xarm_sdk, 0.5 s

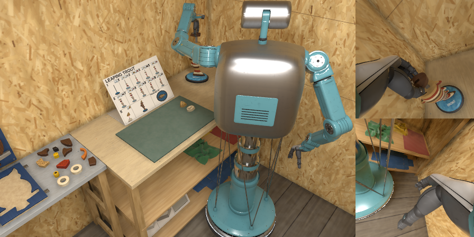R 100 -281 638, -28 3 -96, 91 34 -25, 96, tips 15 -12 123, 21 106 124, 4 106 125. L 623 413 1199, 0 -4 -100, -100 -2 0, 35, tips 15 -21 124, 21 -71 125, 3 -71 125. Base. Camera -1265 53 1950, 77 21 -61, 23 -97 -5
right.set_servo_cartesian([99.7, -281.1, 637.6, -165.5, -7.3, 108.9])
right.set_gripper_position(850)
right.move_thumb(15.1, -12.0, 123.1)
right.move_index(21.2, 105.6, 124.2)
right.move_middle(4.1, 106.2, 125.3)
left.set_servo_cartesian([622.9, 412.6, 1199.0, -180.0, -2.2, -88.8])
left.set_gripper_position(313)
left.move_thumb(15.4, -20.7, 124.3)
left.move_index(21.2, -70.5, 125.3)
left.move_middle(3.5, -71.4, 124.8)
base.move(0.0, 0.0, 0.0)

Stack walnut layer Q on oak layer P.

right.set_servo_cartesian([99.6, -281.0, 637.6, -165.5, -7.3, 108.9])
right.move_thumb(15.0, -11.9, 123.1)
left.set_servo_cartesian([622.8, 412.2, 1189.6, -180.0, -2.3, -88.8])
left.set_gripper_position(180)
left.move_thumb(15.3, -27.9, 123.2)
left.move_index(20.6, -65.4, 123.9)
left.move_middle(3.5, -70.1, 124.9)
base.move(-0.2, 0.1, 0.0)
